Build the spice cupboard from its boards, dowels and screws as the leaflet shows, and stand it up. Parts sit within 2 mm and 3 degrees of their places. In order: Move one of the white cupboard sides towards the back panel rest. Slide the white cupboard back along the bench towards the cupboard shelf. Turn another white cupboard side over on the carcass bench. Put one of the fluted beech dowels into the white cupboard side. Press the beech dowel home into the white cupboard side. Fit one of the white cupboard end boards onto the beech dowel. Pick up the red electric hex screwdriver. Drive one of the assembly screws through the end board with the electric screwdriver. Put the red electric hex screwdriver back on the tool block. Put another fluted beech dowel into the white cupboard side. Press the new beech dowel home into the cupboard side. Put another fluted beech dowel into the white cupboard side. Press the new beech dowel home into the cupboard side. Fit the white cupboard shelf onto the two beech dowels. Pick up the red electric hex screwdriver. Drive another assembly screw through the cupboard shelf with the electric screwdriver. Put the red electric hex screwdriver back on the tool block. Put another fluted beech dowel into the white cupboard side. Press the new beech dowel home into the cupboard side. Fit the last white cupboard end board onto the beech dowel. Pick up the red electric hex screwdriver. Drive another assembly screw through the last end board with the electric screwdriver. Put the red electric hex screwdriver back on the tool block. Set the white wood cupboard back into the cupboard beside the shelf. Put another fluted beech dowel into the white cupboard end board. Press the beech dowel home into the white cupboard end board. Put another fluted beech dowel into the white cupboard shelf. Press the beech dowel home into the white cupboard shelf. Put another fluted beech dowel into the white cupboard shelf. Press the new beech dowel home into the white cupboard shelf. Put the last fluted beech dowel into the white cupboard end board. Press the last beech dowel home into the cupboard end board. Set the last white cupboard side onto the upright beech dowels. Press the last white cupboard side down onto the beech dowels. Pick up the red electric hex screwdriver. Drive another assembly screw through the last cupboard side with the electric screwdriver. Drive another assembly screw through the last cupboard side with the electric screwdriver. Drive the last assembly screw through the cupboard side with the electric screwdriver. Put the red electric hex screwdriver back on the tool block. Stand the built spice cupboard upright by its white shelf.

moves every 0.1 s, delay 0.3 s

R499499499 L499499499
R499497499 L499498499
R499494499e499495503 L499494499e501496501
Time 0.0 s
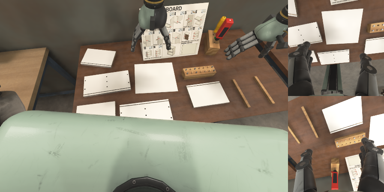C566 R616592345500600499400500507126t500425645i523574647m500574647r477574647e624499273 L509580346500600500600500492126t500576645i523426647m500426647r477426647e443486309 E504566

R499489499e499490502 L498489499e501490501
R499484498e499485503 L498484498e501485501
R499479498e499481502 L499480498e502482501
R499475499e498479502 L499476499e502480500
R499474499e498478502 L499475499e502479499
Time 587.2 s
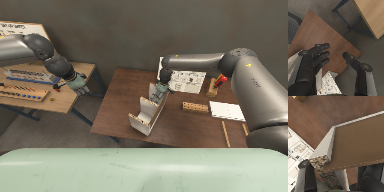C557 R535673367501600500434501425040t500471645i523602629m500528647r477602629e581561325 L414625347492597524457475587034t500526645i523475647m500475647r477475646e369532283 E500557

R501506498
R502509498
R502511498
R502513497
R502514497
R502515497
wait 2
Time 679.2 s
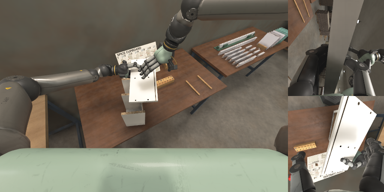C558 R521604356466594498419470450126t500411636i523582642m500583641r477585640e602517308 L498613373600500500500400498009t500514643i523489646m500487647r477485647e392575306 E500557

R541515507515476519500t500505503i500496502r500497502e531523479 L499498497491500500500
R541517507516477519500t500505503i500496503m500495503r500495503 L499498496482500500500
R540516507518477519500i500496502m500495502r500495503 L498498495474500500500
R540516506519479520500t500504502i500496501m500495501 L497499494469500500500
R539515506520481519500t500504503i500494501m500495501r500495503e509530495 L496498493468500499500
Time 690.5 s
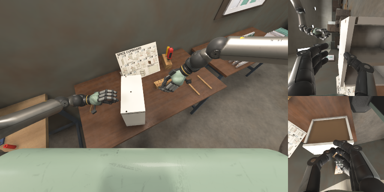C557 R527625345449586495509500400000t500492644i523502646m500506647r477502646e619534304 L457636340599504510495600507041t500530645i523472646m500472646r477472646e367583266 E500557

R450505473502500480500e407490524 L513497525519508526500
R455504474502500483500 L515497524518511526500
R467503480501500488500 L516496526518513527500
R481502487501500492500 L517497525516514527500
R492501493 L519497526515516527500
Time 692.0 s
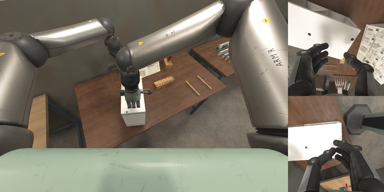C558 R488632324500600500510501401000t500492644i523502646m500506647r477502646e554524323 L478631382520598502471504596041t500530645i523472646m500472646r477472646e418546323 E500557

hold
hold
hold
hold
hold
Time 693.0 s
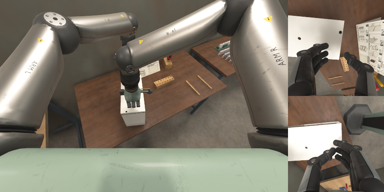C558 R488630324499600500510501401000t500492644i523502646m500506647r477502646e554523323 L481630388500600501489499599041t500530645i523472646m500472646r477472646e443538326 E500557

R496505495499500499500 L498503498t500496500i500504500m500503500r500504500
R497508496 L498506498499500500500t500495500i500505500m500504500
R500509498 L499508498r500504500
R501510499 L501510498t500495500i500505500m500504500r500504500
R501509499 L501509498t500495500i500505500m500504500r500504500
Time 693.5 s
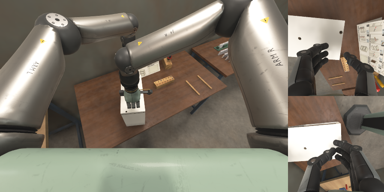C558 R487632323500600500510500401000t500492644i523502646m500506647r477502646e552524323 L481631388500600500489500599040t500530645i523472646m500472646r477472646e443539326 E500557

R500508499 L500508498m500504500r500504500
R500508499 L499508498t500495500i500505500m500504500r500504500
R500508498 L499508498t500496500i500504500m500504500r500504500
R501507498 L500506498t500496500i500504500m500504500r500504500
R501505499 L500505498t500496500i500505500m500504500r500504500
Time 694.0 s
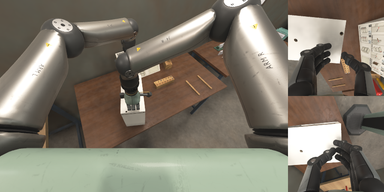C558 R487637323500600499510499401000t500492644i523502646m500506647r477502646e551528324 L481636388500600500489500599027t500523645i523480646m500478646r477478646e444542327 E500557

R501505499 L500505498t500496500m500504500r500504500
R500505499 L500504497t500496500i500505500m500504500r500504500
R500504499 L501504497t500496500i500505500m500504500r500504500
R500504499 L500504498t500496500i500505500m500504500r500504500
R500504498 L500504498t500496500i500505500m500504500r500504500
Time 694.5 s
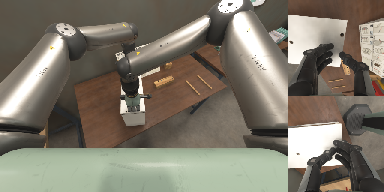C558 R487641323500600500510499401000t500492644i523502646m500506647r477502646e551530325 L481640388500600500489500599016t500517645i523486646m500483646r477484646e445544327 E500557

R501504498 L500503498t500496500i500505500m500504500r500504500
R501503499 L501504498t500496500i500505500m500504500r500504500
R501504499m500497499 L501505497t500496500m500504500r500504500
R501506500 L501507497t500496500m500504500r500504500
R501507500 L500508497t500496500m500504500r500504500
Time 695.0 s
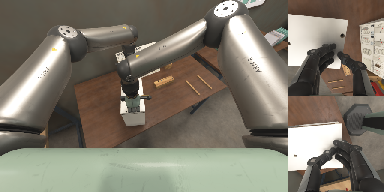C558 R487644323500600500510499401000t500491644i523502646m500506647r477502646e550532325 L481642389500600500489500599005t500512645i523493647m500489646r477490646e445546327 E500557

R501508500t500516492i500493497m500490496r500493497 L500509497t500501500m500499500r500499500
R501509500t500530481i500485492m500482491r500485492 L500511497t500486493i500508496m500507497r500507497
R501509501t500537472i500481489m500477488r500481489 L500511497t500472482i500516491m500516492r500514492
R501510501t500534474 L500511497t500464473i500521488m500521489r500520489
R501510499i500494496r500494496 L500511498t500468475i500515491
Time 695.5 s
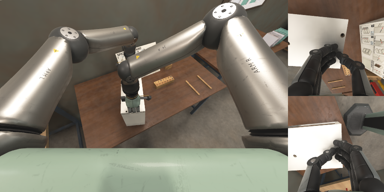C557 R487645324500600500510500401000t500492644i523501645m500505646r477501645e550533326 L481643390500600501489499599000t500509644i523496646m500493646r477495646e445547328 E500557

Rt500529477i500499500r500499500 Lt500471477i500507497r500507497
Ri500501501r500501501 Li500501500r500501500
L500510495t500474480m500524491
Rt500494504i500520511m500495501r500520511
Rt500494503m500496501 Lt500473479
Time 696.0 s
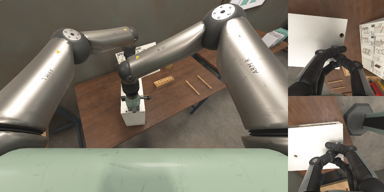C557 R487645324500600500510500401000t500500641i523484635m500509646r477484636e550534326 L481644390500600501489499599000t500500640i523516635m500490644r477513636e446548328 E500557

Rt500495502r500517508 Lt500496500i500485509m500511501r500488509
Lt500503502i500481510m500506502r500485509
Lt500505503i500482509m500505503r500485509
R501510499t500520488i500491495m500486495r500490495 Lt500502501m500504501
R501511500t500536472i500481488m500476488r500480488 L499513498r500496502
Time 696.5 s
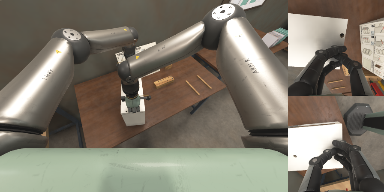C557 R487645324500600500510500401000t500495643i523500645m500507646r477501646e549534327 L481644390500600501489499599000t500503643i523510640m500491645r477508641e446548328 E500557

R501512500i500482489m500475488r500481489 L499514498
R501513499t500533474i500489493m500475489r500489493 L499515498t500473483i500514493m500518493r500513493
R501514498t500530476i500498499r500497499 L499516498t500463471i500521488m500525488r500520488
R501514497i500501502r500501502 L499516498t500464472r500518489
R501514497t500529477r500501502 L500517497t500467474i500509494r500509494
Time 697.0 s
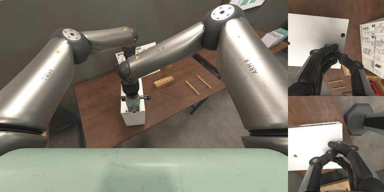C557 R487645325500600500510500401000t500500641i523487637m500509645r477487637e549534327 L481644390500600501489499599000t500505644i523497646m500493646r477498646e446548329 E500557

R501515497t500523483i500504503m500476492r500504503 L500518496t500472479i500500501m500526490r500500501
Rt500494504i500519510m500494502r500519510 Lt500473479i500497502r500497502
R501514498t500494503 Lt500481487i500493505m500521493r500492505
Rt500531476i500495496m500474490r500494496 Lt500506503i500481510m500506501r500481510
Rt500484506i500507502m500504502r500506502
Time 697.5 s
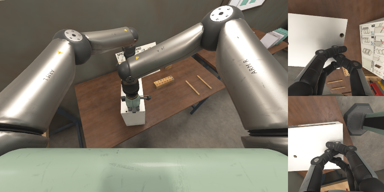C557 R487646325500600500510500401000t500499642i523485637m500509644r477485637e549535327 L480644391500600501489499599000t500499641i523516636m500489646r477516636e447548329 E500557

Rt500443504i500507503m500500502 Lt500467475i500507495m500526490r500508495
Rt500440502m500497501 Lt500466474i500516490m500526489r500516490
Rt500447503m500499502 Lt500504501i500495502m500505501r500495502
Rt500461501m500498501 Lt500488492i500495503m500516496r500495503
R502515504499500499500t500475500m500498501r500502501 L499517497t500479485i500498501m500521493r500498501
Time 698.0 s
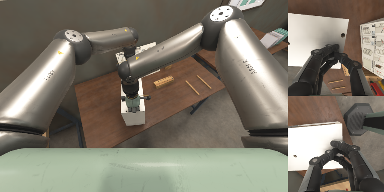C557 R487646325500600500511500401000t500495642i523499644m500508645r477498644e549535328 L481644391500600501489499599000t500502643i523501645m500491646r477501644e447549329 E500557

Rt500486500 L499517498t500466472i500512492m500526488r500512492
Rt500496500 Lt500466473m500526489
Rt500505500 L499517498t500468474i500507495r500507495
Lt500470476i500502500r500502500
Li500500501r500500501
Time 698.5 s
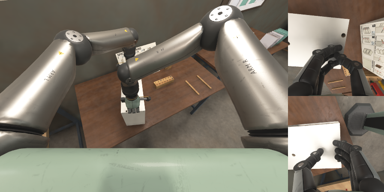C557 R486646324500600502511502401031t500455645i523501645m500503645r477501645e549535328 L481644391500600501489499599000t500501642i523509640m500491645r477509640e447549330 E500557

Rt500505501 Lr500499501
Lt500489494i500489506m500516496r500489506
Rt500505500 Lt500506503i500481510m500506501r500481510
Rt500505500 Lt500505502r500482509
R503512503t500505500 L499514499t500467475i500509494m500526490r500509494
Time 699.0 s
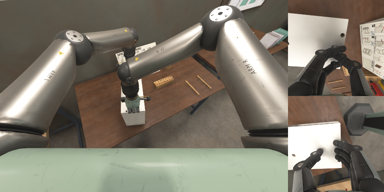C557 R486646324500600501511501401029t500456645i523502645m500503645r477503645e549535328 L481644391500600501489499599000t500500642i523515637m500490645r477515637e447549330 E500557

R503507502 L499510499t500526507i500501499m500503499r500501499
R502502502t500505500 L499505499t500527501i500498501m500508500r500498501
R502497502t500505500e502495500 L499500498t500505493i500502499m500519493r500502499
R502488500t500505500e501488498 L499491499t500486484i500512493m500526488r500512493
R501477497t500505500 L500478497t500479484i500514491m500520489r500514491
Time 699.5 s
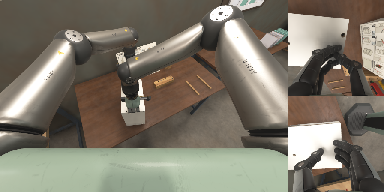C557 R487646324500600501511501401026t500458645i523502645m500502645r477502645e549534327 L481644390500600500489500599000t500502643i523508641m500491646r477508641e447548329 E500557

R501469495t500505500 L501468495t500482488m500517491r500509495
R500471496t500505500 L500470495t500509506i500483509m500496502r500483509
R500485497t500505500 L500485497t500507506m500496502
R500497500t500505500 L500497499
Rt500505500 Lt500501503m500498501
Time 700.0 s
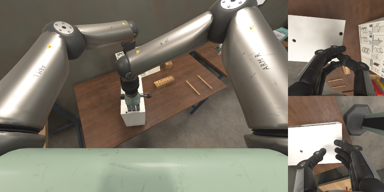C558 R487637323500600500511500401021t500465645i523504647m500504646r477504647e551527323 L481636388500600500489500599000t500510639i523516636m500500644r477515636e444542326 E500557

R500500500t500505500 L500500500t500498501
R500497498t500505500 L500497498t500496501
R501488498t500505500 L501487498t500495500
R502480500t500505500 L501477499t500495500
R502484501t500505500 L501482499t500495500
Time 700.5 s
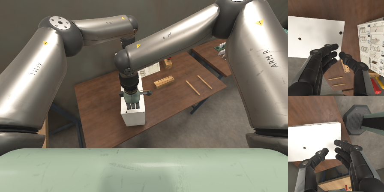C558 R487633323501600500511500401015t500471645i523504647m500504646r477504647e552525323 L481632388500600500489500599003t500516645i523497646m500496646r477497646e444540326 E500557

R501494499500500501500t500505500 Lt500495500
Rt500505500 Lt500495500
Rt500505500 L500501499t500493497i500503499m500504499r500503499
Rt500505500 Lt500484492i500508497m500510496r500508497
Rt500505500 Lt500491495i500504498m500507497r500504498
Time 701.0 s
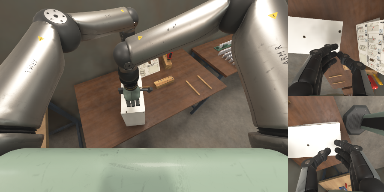C558 R487627324500600500511500401008t500478645i523504647m500504646r477504647e554521323 L481625389500600500489500599000t500511645i523497646m500495647r477497646e445536326 E500557

R500500498t500505500 L499499497t500499499i500499500m500503498r500499500
R499500498t500505500 L498499497m500504498
Rt500505500 Lm500504499
Rt500505500
R500500499t500505500
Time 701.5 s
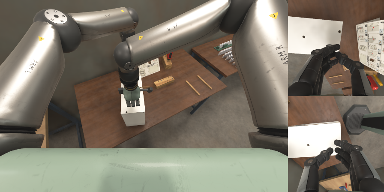C558 R487627323500600500511500401002t500484645i523504647m500504646r477504647e554521322 L481626389500600500489500599000t500507644i523501645m500494647r477501644e445536326 E500557

Rt500506500
R504500499500502500500t500507497i500497499m500496499r500497499 L497499495
R513500503500507500500t500518490i500491495m500489495r500491495 L490499490501499500500
R525500508500514500500t500511494i500494497m500492496r500494497 L480499485502497500500e467492497
R538501512500522500500t500504498i500501500m500496498r500501500 L469499479503495501500t500497499
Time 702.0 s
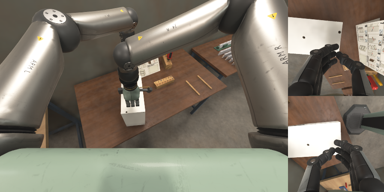C558 R487627323500600500511500401000t500490646i523504647m500505647r477504647e553521322 L480626389500600500489500599000t500509644i523498646m500494648r477498645e444536326 E500557

R549501515500527500500t500501500m500496498 L461498473504494501500
R556501518500531500500t500499500i500504502m500496499r500504502e550503495 L456498469505493501500
R558501519500533500500 L452498467505492501500e444486478
R557501519500533500500t500501499 L452498467505492501500m500504498e449488475
R560502519500533500500 L451498466505493501500e448495471
